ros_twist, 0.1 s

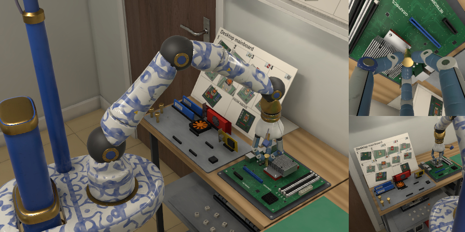R 563 -54 87, 0 -1 -100, -42 91 0, 15, tips 0 -14 146, 14 8 146, -13 7 146. Base. Camera -156 -1246 1212, 27 77 -57, 94 -35 -4

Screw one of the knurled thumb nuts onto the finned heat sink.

twist: {linear: {x: 0.011, y: -0.001, z: -0.020}, angular: {x: 0.04, y: 0.00, z: 0.00}}
gripper: {position: 0.000}
thumb: {thumb_x: 0.000, thumb_y: 0.000, thumb_z: 0.000}
index: {index_x: 0.000, index_y: 0.000, index_z: 0.000}
middle: {middle_x: 0.000, middle_y: 0.000, middle_z: 0.000}
cmd_vel: {linear: {x: 0.000, y: 0.000}, angular: {z: 0.00}}
